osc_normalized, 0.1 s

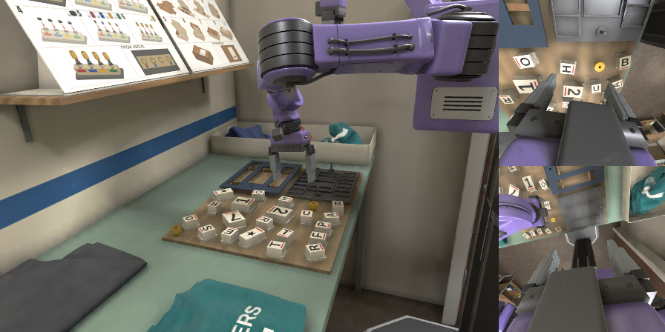R 353 -63 437, 0 0 -100, 0 -100 0, 94. L 409 118 108, -12 6 -99, -98 14 13, 94. Base. Camera 118 952 452, 43 -84 -33, -90 -44 -5

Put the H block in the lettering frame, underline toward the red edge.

[0.000, 0.000, 0.000, 0.000, 0.000, 0.000, -1.00, 0.030, 0.002, 0.011, -0.014, -0.030, 0.011, -1.00, 0.000, 0.000, 0.000]
